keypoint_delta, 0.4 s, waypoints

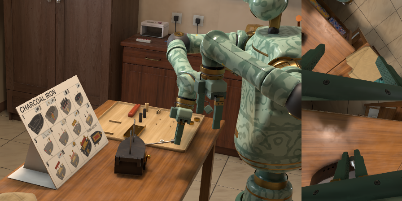R 138 717 1619, -14 97 -21, 3 -21 -98, 12. L 197 518 1350, 1 100 1, 29 1 -96, 110. Base. Camera 1635, 2 33 94, 100 -6 0

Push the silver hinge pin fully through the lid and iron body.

R521507459470489481465492505 L500500500500500500500500500 B500500500
